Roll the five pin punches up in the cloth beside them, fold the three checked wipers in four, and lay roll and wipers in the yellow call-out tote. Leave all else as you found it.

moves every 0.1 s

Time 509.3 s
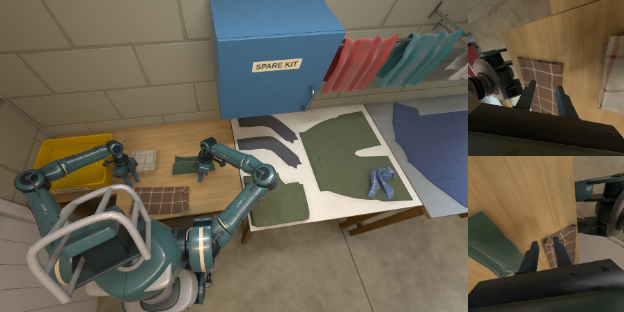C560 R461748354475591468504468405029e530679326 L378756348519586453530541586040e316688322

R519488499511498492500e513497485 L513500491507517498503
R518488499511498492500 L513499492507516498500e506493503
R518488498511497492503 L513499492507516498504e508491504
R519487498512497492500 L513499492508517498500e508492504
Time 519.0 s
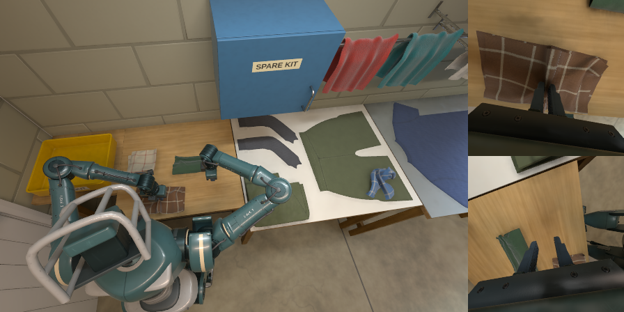C560 R477737352500600500507500400032e540675312 L410764333501600501600499500009e339683334

L500484500
L500490500
hold
L500500500
L500500500
L500499500
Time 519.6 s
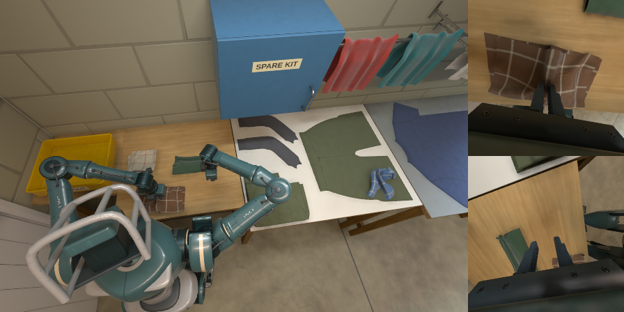C560 R477737352500600500507500400032e540675312 L410760333500600500600500500009e338681333

L500495500
L500490500
L500488500e500489496
L500488499e500490496
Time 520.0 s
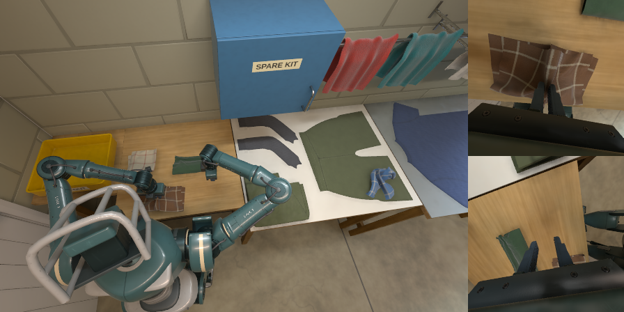C560 R477737352500600500507500400032e540675312 L410756333501600500600499500009e338679332

hold
L500498500
hold
hold
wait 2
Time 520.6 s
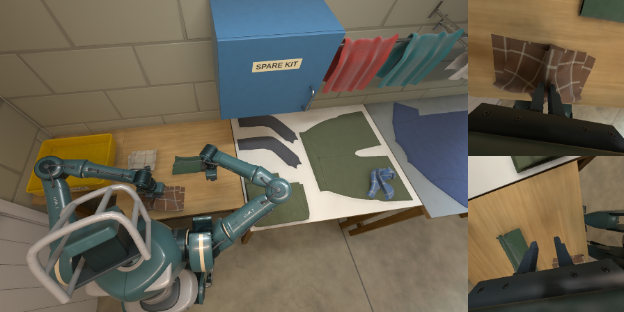C560 R477737352500600500507500400032e540675312 L410755333500600500600500500009e338677332

L500508500
L500515500
L500519500
L500518501
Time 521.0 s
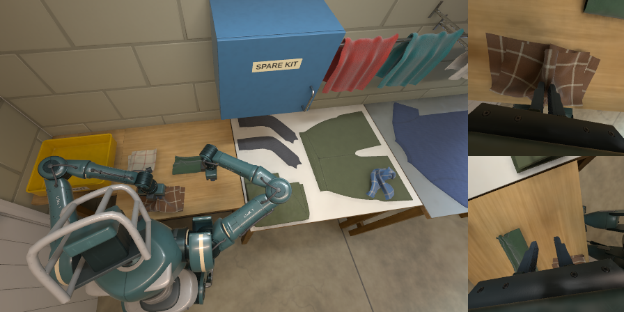C560 R477737352500600500507500400032e540675312 L410760333500600500600500500009e338680333

L500518500
L500517500
L500514500
L500509500
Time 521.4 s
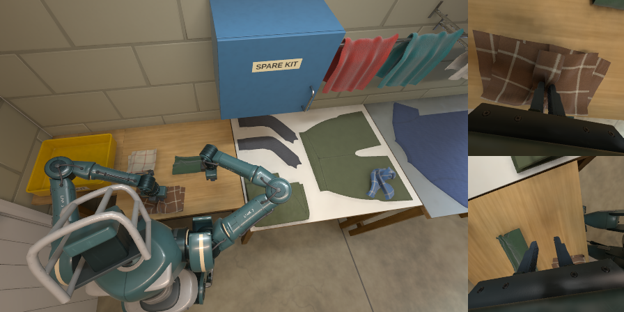C560 R477737352500600500507500400032e540675312 L410767333500600500600500500009e340685335

L500507500
L500507500
L500507500
L500507500
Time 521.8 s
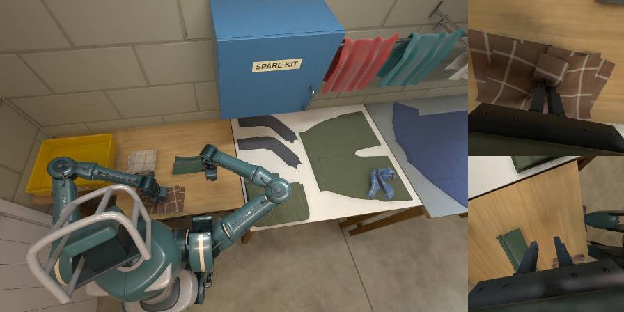C560 R477737352500600500507500400032e540675312 L410770333500600500600500500009e340686335

hold
hold
L500501500
hold
L500501500500500501510
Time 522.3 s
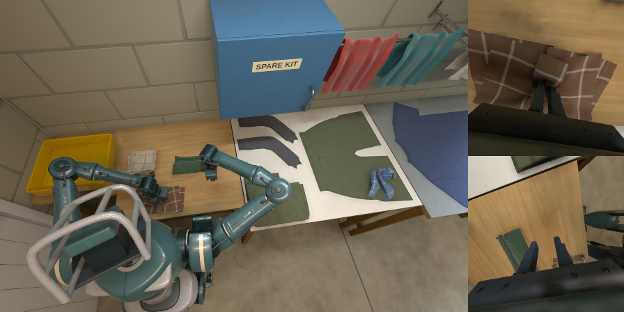C560 R477737352500600500507500400032e540675312 L410771333501600500600499500009e340687335

hold
hold
L500500500
L500500500500500499511
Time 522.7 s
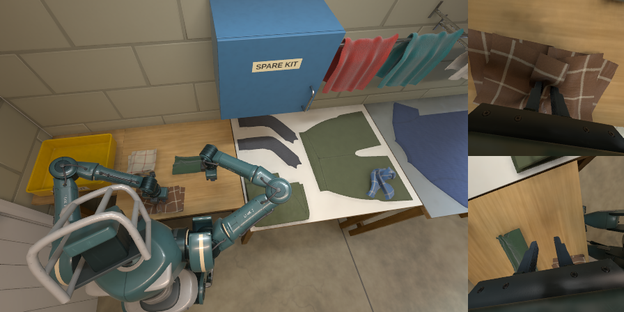C560 R477737352500600500507500400032e540675312 L410771333500600500600500500019e341687336

hold
hold
hold
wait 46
L500500500500500500510
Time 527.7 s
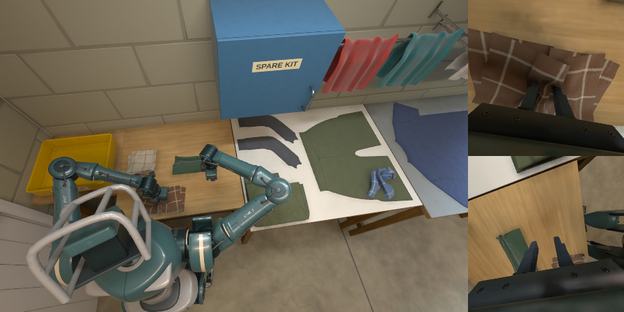C560 R477737352500600500507500400032e540675312 L410771333500600500600500500030e340687335

hold
hold
hold
R498501500500499500497 L500500500500500500510
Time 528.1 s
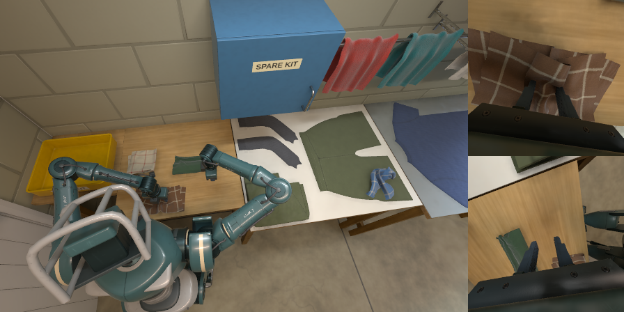C560 R477737352500600500507500400032e540675312 L410771333500600500600500500045e340687335

R490505497500494500500
R480510494500489500500 L500498500
R476513493500488500500 L500489500
R475513493500488500500 L500479500e498486496
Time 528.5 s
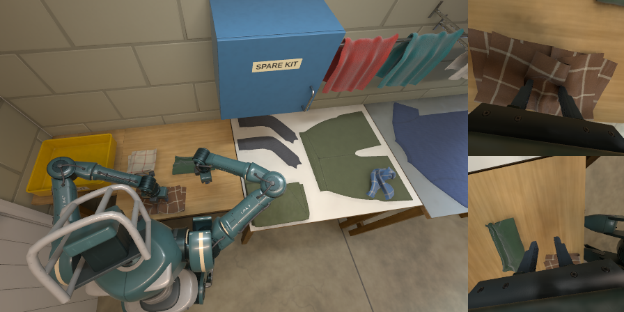C560 R468742350500600500523500403032e536673317 L410768333501600500600499500050e340686335

R476513492500487500500 L500474500e498481494
R476513493500487500487 L498475500500500501490e495485494
R475513493500487501500 L489484500e487493493
R475513493500487501492 L480495501499500500483e480499491
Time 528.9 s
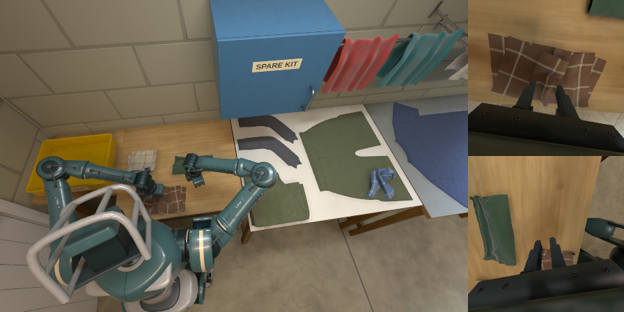C560 R458747347500600500541500409013e528672325 L407759333500600500600500500036e337680332

R475513493500487500500 L475500502e475501489
R476513493500487500497 L475500502500500500489e474500487
R476513493500487501500 L475500502
R476512493500488501500 L476501502500500500489
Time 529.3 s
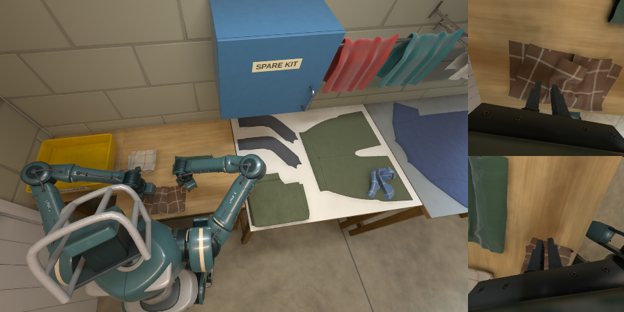C560 R447753344500600500559500419009e518672333 L396760334500600500600500500016e326680327

R476512493500488500500 L475501502
R475513493500487500491e473501515 L475500502500499500489
R476513493500487500500 L475500502
R478512493500488500500 L477500501
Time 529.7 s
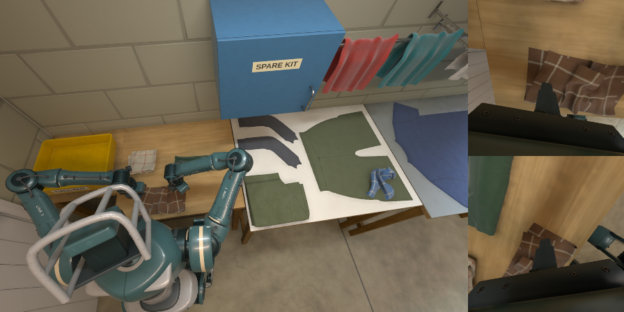C560 R436759341501600500573499432000e506673340 L385760335500600500600500501000e316682320

R486508495500493501500 L485500501
hold
R500500500
R500500500500500500500
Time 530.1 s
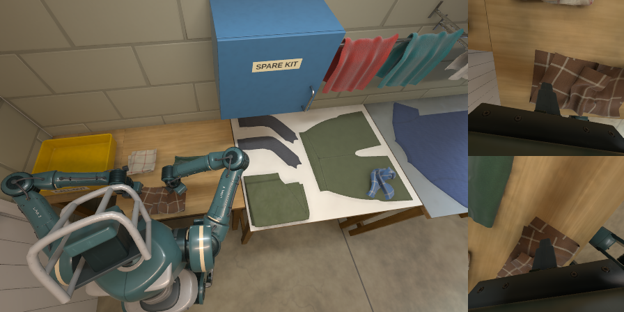C560 R434760340500600500576500435000e503674341 L383760335500600501600500501000e312683317

R500500500
hold
hold
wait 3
R494508503 L503509504
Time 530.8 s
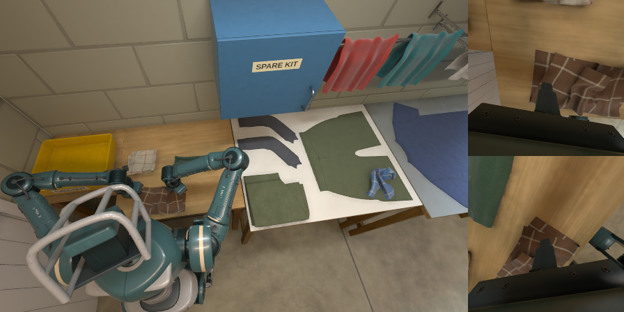C560 R434760340500600500576500435000e503674342 L383760336500600500600500501000e312683317

R488517506 L507518508
R486521507 L508521511e511507513
R487520506 L507519510
R492515503 L504514506
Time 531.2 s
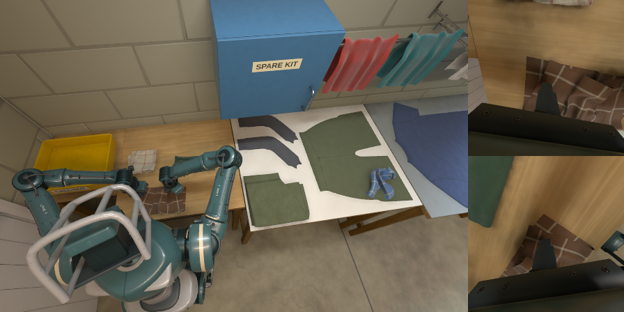C560 R429768343500600500576500435000e496679345 L386768339500600500600500501000e317686322

R497509501 L502510502
R500507500 L500507500
R501507500 L499506500
R503504501 L497504500
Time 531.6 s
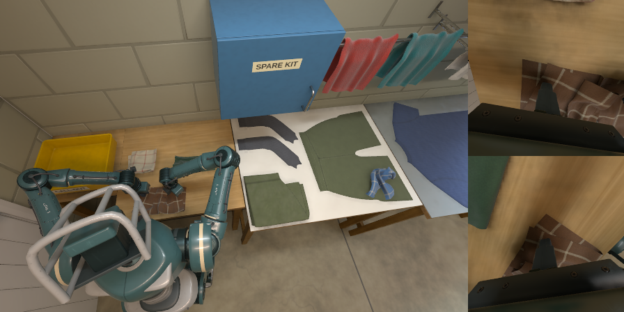C560 R428772343500600500576500435000e494681346 L386772340500600500600500501000e318688324

R506501501 L495502500
R509502502 L493501501
R509501502 L493501501
R509501502 L493501501
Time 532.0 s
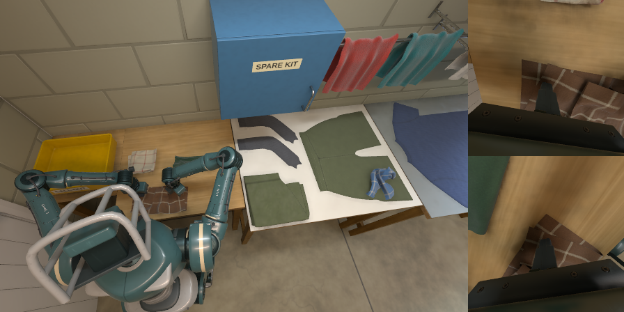C560 R430772344500600500576500435000e497681346 L384772340500600501600500501000e315688322

R509501502 L492501501
R509501502e506497497 L492501501
R509502502 L493501500
R510501502 L493501500499500500500
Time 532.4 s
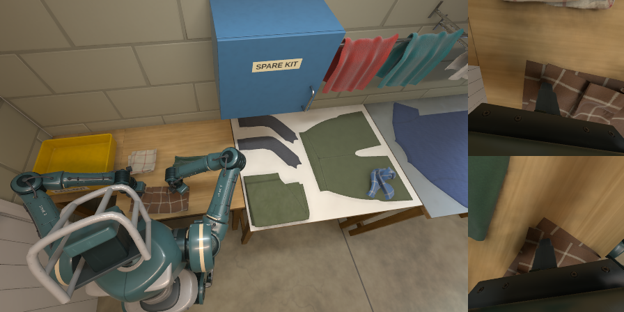C560 R434772344499600500576501435000e500680344 L380772341500600501600500501000e313689320

R510501502 L493501501
R509502501 L492501501
R509502501 L492501501
R510502502 L492501501
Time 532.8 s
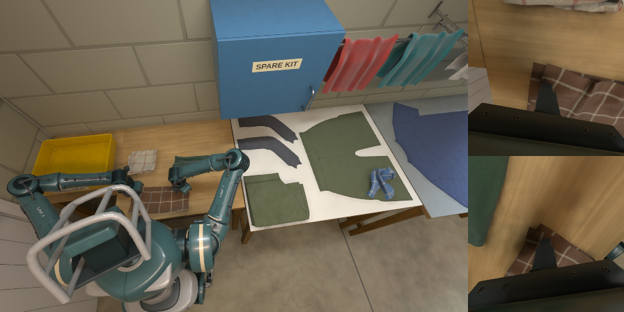C560 R438772345499600500576501435000e504681343 L377772341501600500600499501000e311689318

R510502502 L493501501
L495501501
hold
hold
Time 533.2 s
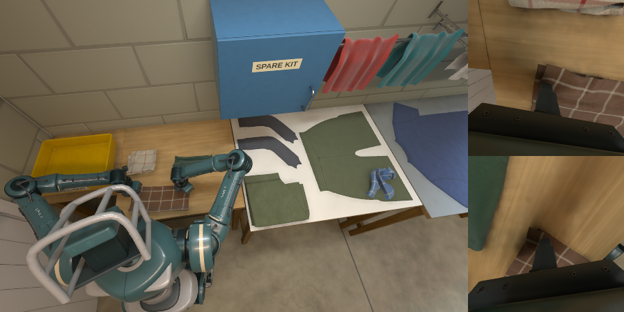C560 R440772345499600500576501435000e506681343 L376772341501600500600499501000e309689316

hold
hold
R503492500 L499494500500500501510e500493499
R504482500 L499486500e499490497
R502476500 L500482500500499500500e499490496
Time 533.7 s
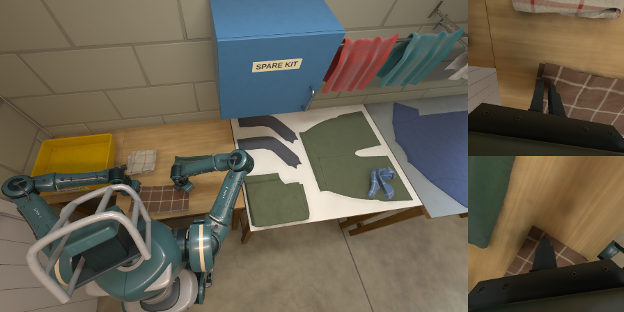C560 R441767345500600500576500435000e508678341 L375768341500600500600500501010e309687316

R503476500500500500510 L502483500500499500513
R514477503500500500508 L510489498500499500500
R525478506500500500512 L519495497500500500516
R530478506 L523498496500500500500
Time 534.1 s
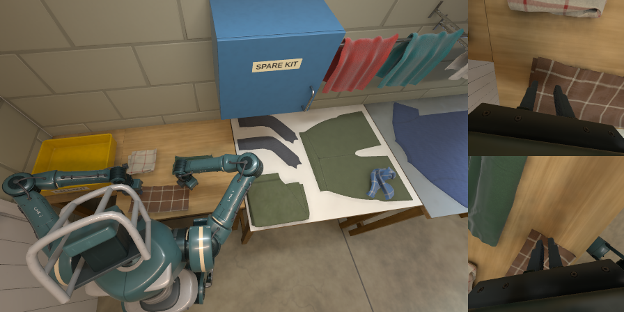C560 R448757347499600500576501435010e516674336 L381764340500600500600500502035e312684317

R531478506500500499508 L523498496500500500516
R530477506e528495476 L522499496
R530477507500500499509e526497476 L522499497500500500517
R531478506e525501476 L523498496
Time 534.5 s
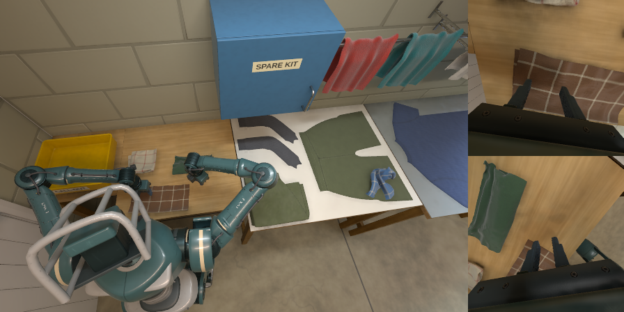C560 R462746349500600500576500435024e529673325 L391763338500600500600500502061e320683324

R531478506500500500506e523503476 L523498496500500500517
R530478507 L523498496
R528479506 L523498496500500500516
R518487504 L523498497e521497511
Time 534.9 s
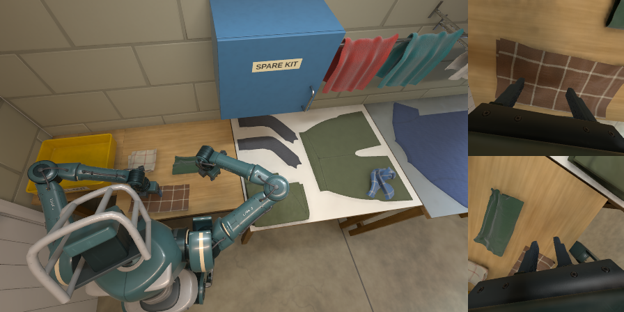C560 R474737352499600500576501435030e538675314 L401762336500600500600500502086e329683329

L521500497e520495509
L515506497e517502508
L510513498e511507507
L508517498
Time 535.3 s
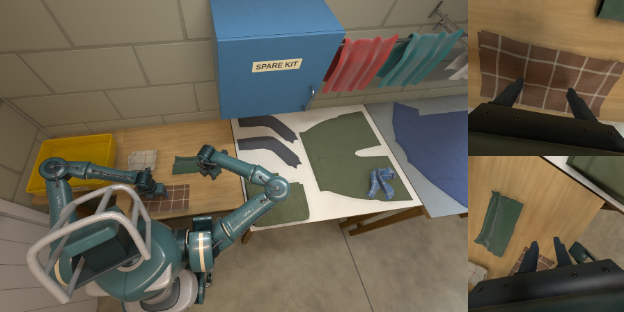C560 R474737352500600500576501435030e539676314 L407766335500600500600500502086e336683333

L507517498
L503512499
L501509499
L500507500
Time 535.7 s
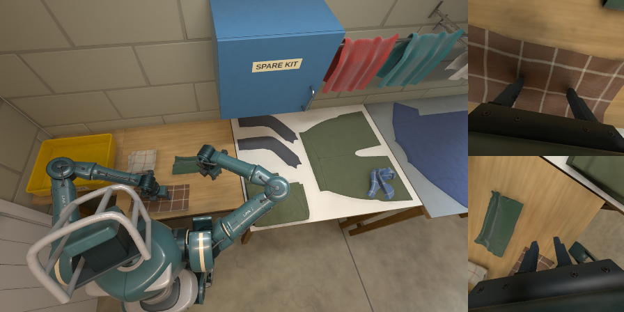C560 R474737352500600500576501435030e539676314 L409771334500600500600500502086e339686335

L500506501
L500504500
hold
hold
hold
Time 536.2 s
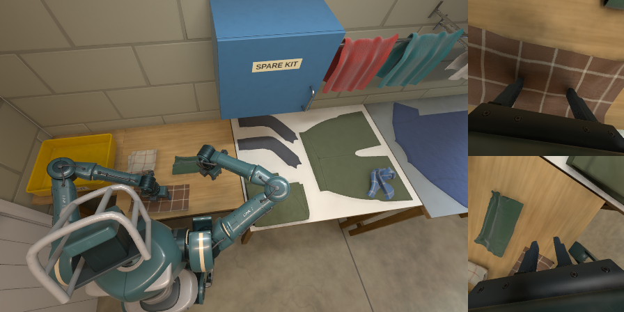C560 R474737352500600500576501435030e539676314 L409772335501600500600499502086e339687335

L499502500500500501495
hold
L499502500500500501495
hold
R500500500 L499502499500500501494
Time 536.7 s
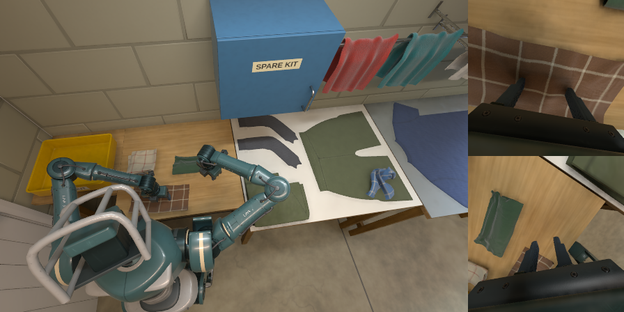C560 R474737352500600500576501435030e539676314 L409772335501600500600499502081e339687335

hold
hold
hold
L498502500500500501495
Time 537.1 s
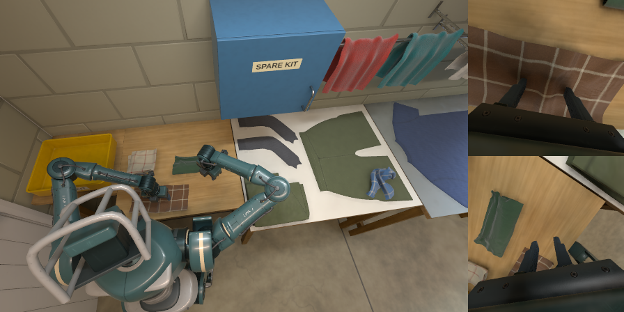C560 R474737352500600500576501435030e539676314 L409772335501600500600499502075e339687335

hold
hold
hold
L499502500499500501495
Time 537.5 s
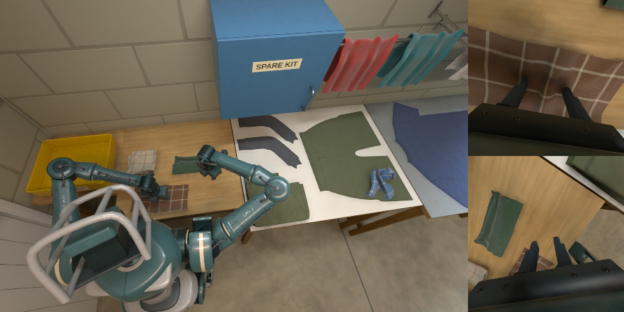C560 R474737352500600500576501435030e539676314 L409772335501600501600499502066e339687335

hold
hold
hold
L499502500500500501495
hold
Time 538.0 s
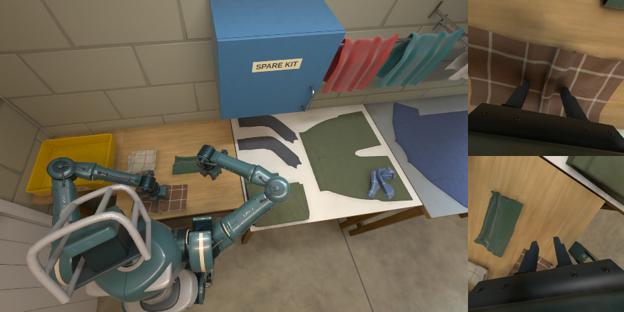C560 R474737352500600500576501435030e539676314 L409772335501600500600499502060e339687335

hold
hold
L498502500500499501494
hold
hold
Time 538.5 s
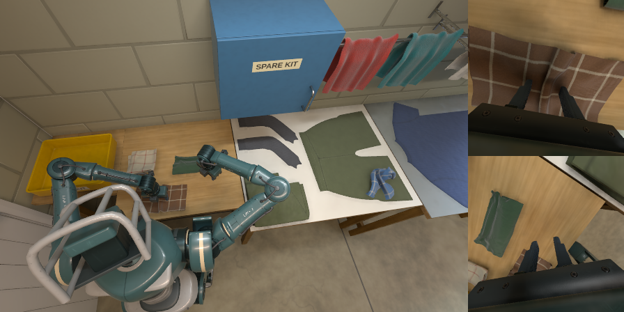C560 R474737352500600500576501435030e539676314 L409772335501600500600499503054e339687335

hold
L499502499500500501495
hold
hold
hold
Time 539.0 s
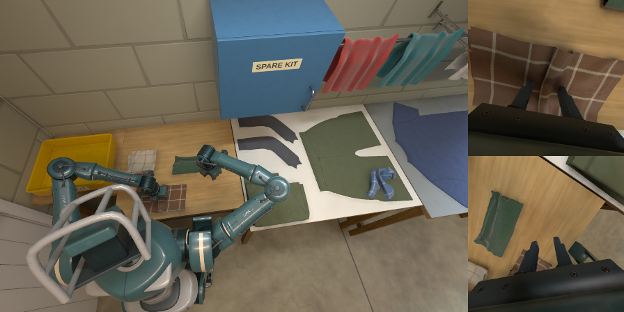C560 R474737352500600500576501435030e539676314 L409772335500600501600499503049e339687335

L499502500499500500495
hold
L498502500500500501500
hold
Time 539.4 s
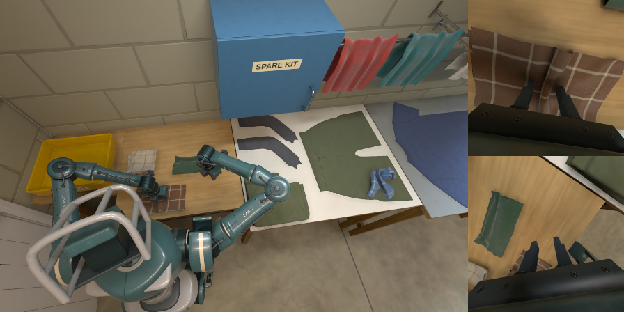C560 R474737352500600500576501435030e539676314 L409772335501600500600499503045e339687335

L499502500500500501494
hold
hold
hold
L499502499500500501495
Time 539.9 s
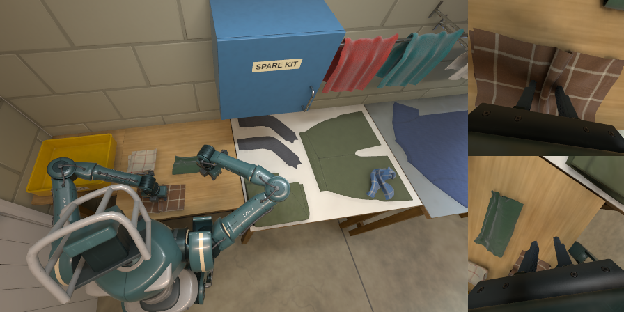C560 R474737352500600500576501435030e539676314 L409772335501600500600499503039e339687335

hold
hold
hold
L498502500499500500495
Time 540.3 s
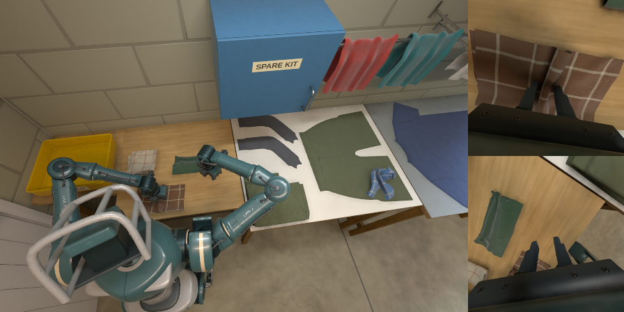C560 R474737352500600500576501435030e539676314 L409772335500600501600500502030e339687335

hold
hold
L499502500500500501500
L499502499500500501495
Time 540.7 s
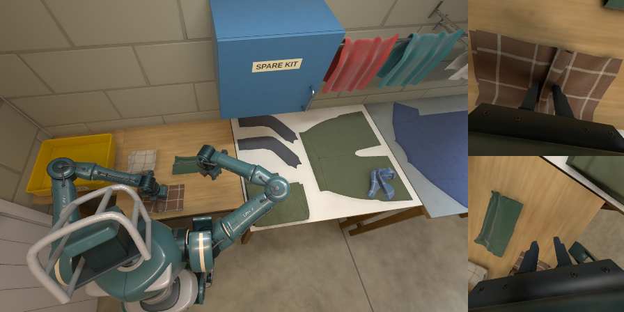C560 R474737352500600500576501435030e539676314 L409772335501600500600499502025e339687335

hold
hold
hold
L499502500500500501494
hold
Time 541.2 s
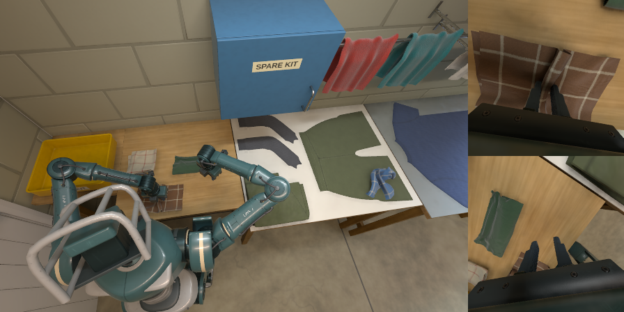C560 R474737352500600500576501435030e539676314 L409772335500600500600500502018e339687335

hold
hold
L499502500500500500495
hold
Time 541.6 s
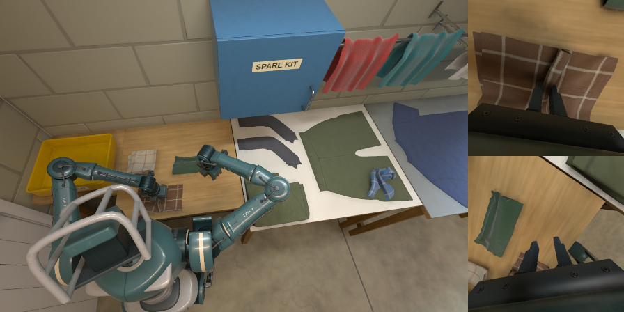C560 R474737352500600500576501435030e539676314 L409772335501600501600499502014e339687335

hold
hold
L499502500499500501496
hold
hold
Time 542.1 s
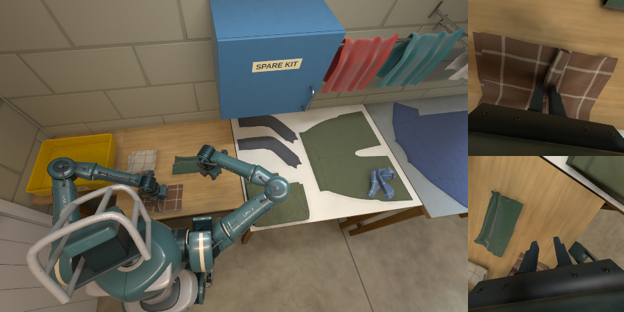C560 R474737352500600500576501435030e539676314 L409772335500600500600500502011e339687335

L499502499500500500500
L499502499500500500495
hold
L498502500
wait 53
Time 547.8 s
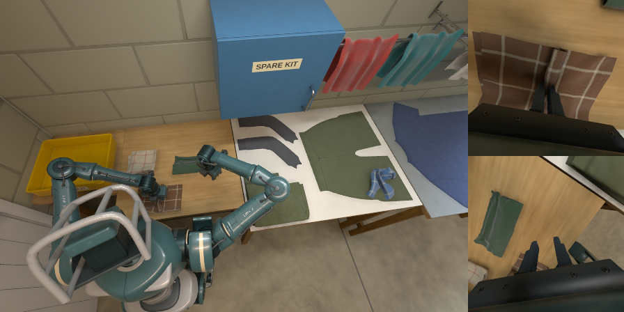C560 R474737352500600500576501435030e539676314 L409772335501600500600499502007e339687335

L499495500
L499487500
L499483500
L500482500
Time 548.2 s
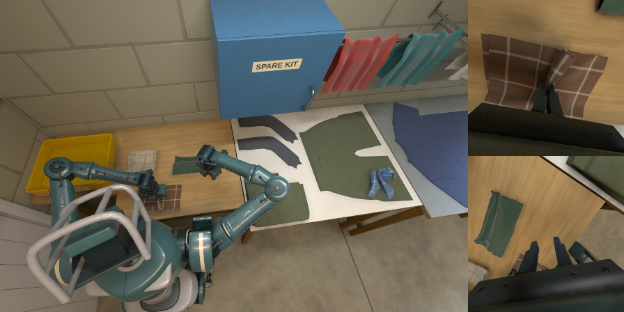C560 R474737352500600500576501435030e539676314 L409767335500600500600500502004e338685334

L500483499e499487496
L500484500
L500490500
hold
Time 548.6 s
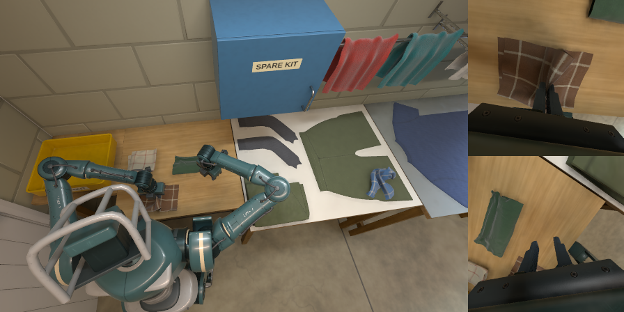C560 R474737352500600500576501435030e539676314 L409761335500600500600500502004e337681333

hold
hold
hold
L500489500
L500479500
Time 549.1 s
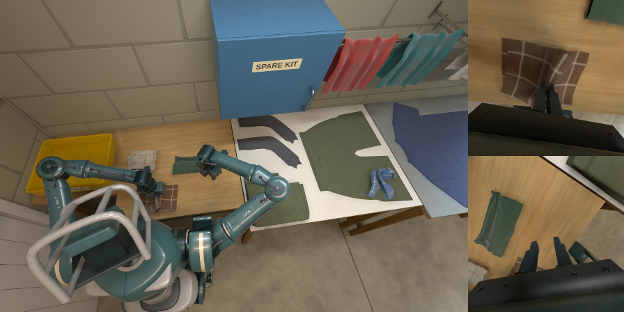C560 R474737352500600500576501435030e539676314 L409757335500600500600500502004e337680332

L500475499
L500475499
L500475500
L500476501
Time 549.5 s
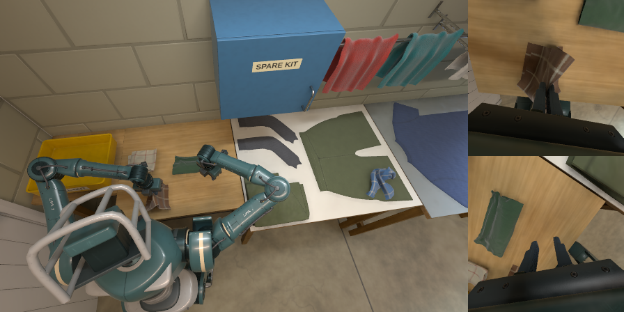C560 R474737352500600500576501435030e539676314 L409746335500600500600500502004e335675330

L498479500
L496483500
L495485501
L495485501
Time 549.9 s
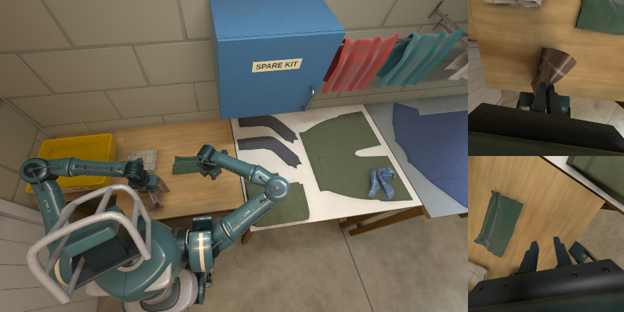C560 R474737352500600500576501435030e539676314 L407739335500600500600500502004e333672327

L491488501e491493492
L486492500
L483494500
L482494500
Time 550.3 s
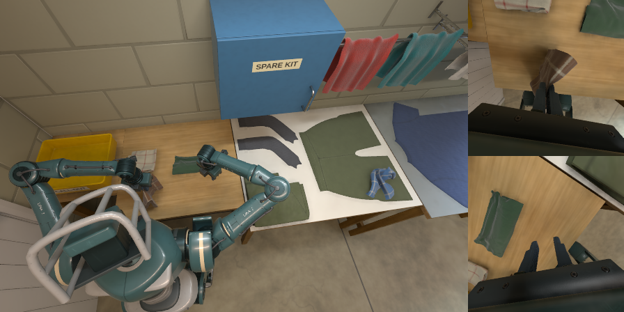C560 R474737352500600500576501435030e539676314 L402735335500600500600500502004e327670323

L476496499
L470499498500499500500
L467500498500498500500
L466500498
